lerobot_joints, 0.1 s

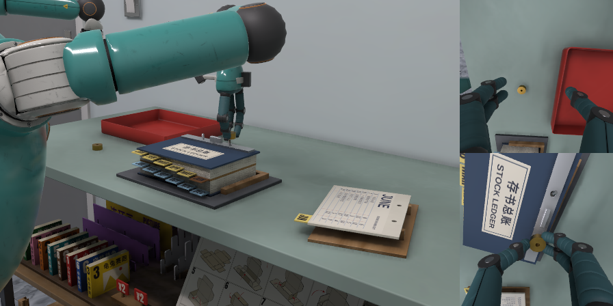R joints 113 60 -79 90 -79 89 -148, 547 -167 107, 0 0 -100, 92 39 0, 16, tips 0 -17 145, 12 16 146, -12 16 147. L joints 121 79 -93 95 -73 85 41, 528 299 123, -1 1 -100, 100 2 -1, 94, tips 0 56 146, 12 -55 147, -12 -55 147. Torso joints 415. Base. Camera -365 -964 406, 72 63 -28, 66 -75 1
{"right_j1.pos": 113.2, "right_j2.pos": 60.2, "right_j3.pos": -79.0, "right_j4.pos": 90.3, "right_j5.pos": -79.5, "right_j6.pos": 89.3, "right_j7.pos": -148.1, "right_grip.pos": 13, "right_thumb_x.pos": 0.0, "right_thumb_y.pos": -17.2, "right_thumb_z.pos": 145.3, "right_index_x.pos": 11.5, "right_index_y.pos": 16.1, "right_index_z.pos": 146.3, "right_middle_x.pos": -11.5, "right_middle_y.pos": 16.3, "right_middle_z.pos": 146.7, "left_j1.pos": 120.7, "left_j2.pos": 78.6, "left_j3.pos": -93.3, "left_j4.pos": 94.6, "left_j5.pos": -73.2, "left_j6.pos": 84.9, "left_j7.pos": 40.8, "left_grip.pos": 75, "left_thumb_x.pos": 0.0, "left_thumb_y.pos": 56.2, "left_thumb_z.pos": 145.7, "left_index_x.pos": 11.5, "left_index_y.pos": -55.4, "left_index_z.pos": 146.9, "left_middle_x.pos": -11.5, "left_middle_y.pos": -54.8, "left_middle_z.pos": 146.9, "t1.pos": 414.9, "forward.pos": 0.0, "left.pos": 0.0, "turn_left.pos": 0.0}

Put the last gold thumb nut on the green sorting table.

{"right_j1.pos": 115.1, "right_j2.pos": 60.0, "right_j3.pos": -78.2, "right_j4.pos": 89.4, "right_j5.pos": -78.1, "right_j6.pos": 91.4, "right_j7.pos": -145.6, "right_grip.pos": 1, "right_thumb_x.pos": 0.0, "right_thumb_y.pos": -7.1, "right_thumb_z.pos": 141.4, "right_index_x.pos": 11.5, "right_index_y.pos": 9.8, "right_index_z.pos": 144.2, "right_middle_x.pos": -11.5, "right_middle_y.pos": 8.0, "right_middle_z.pos": 143.7, "left_j1.pos": 120.7, "left_j2.pos": 78.7, "left_j3.pos": -93.3, "left_j4.pos": 94.6, "left_j5.pos": -73.2, "left_j6.pos": 84.9, "left_j7.pos": 40.8, "left_grip.pos": 75, "left_thumb_x.pos": 0.0, "left_thumb_y.pos": 56.5, "left_thumb_z.pos": 145.7, "left_index_x.pos": 11.5, "left_index_y.pos": -55.8, "left_index_z.pos": 146.8, "left_middle_x.pos": -11.5, "left_middle_y.pos": -55.2, "left_middle_z.pos": 146.8, "t1.pos": 415.0, "forward.pos": 0.0, "left.pos": 0.0, "turn_left.pos": 0.0}
